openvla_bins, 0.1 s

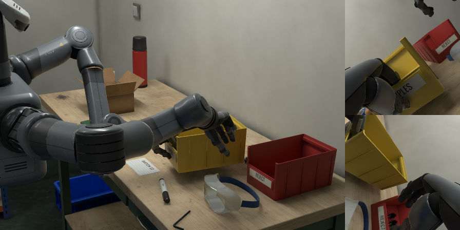R 156 85 1425, 50 77 39, 19 -54 82, 46, tips 17 16 124, 26 78 124, 6 78 124, -13 41 66. L -6 125 1612, 49 74 46, -80 59 -9, 0, tips 16 -40 123, 24 -55 123, 6 -55 124, -13 -41 60. Camera 729, 1 -94 -33

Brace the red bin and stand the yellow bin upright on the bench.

128 128 128 128 128 128 122 128 128 128 128 128 128 128 128 128 128 128 128 128 128 128 128 128 128 0 128 128 128 128 128 128 128 128 128 128 128 128
